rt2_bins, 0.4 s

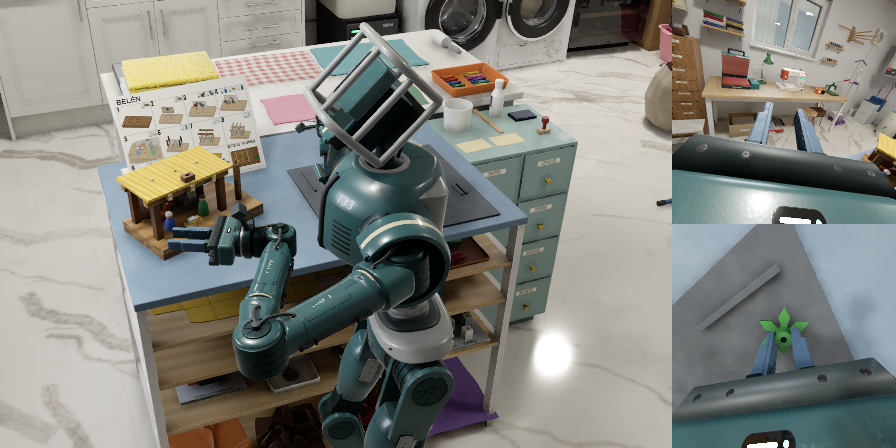R -4 -754 26, 1 0 -100, -19 -98 -1, 21. L 455 13 344, 97 -26 0, -26 -97 -1, 30. Base. Camera 412 1327 1225, -17 -82 -55, -98 21 0

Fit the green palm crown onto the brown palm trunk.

0 137 132 152 128 128 119 255 128 128 128 128 128 128 184 128 128 128
